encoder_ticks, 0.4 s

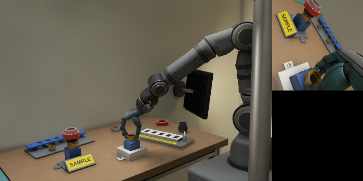R joints -21 -1 22 126 -27 22 39, 369 266 75, -1 -1 -100, 90 44 -1, 25, tips 12 20 104, 18 58 105, 3 58 105. Torso joints 472. Base. Camera -455 858 428, 78 -59 -18, -61 -79 -4
1813,2038,2302,3481,1745,2298,2491,25,12,20,104,18,58,105,3,58,105,472,0,0,2048

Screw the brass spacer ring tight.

1747,2122,2357,3393,1483,2599,3114,11,14,40,98,17,43,101,4,51,103,472,0,0,2048
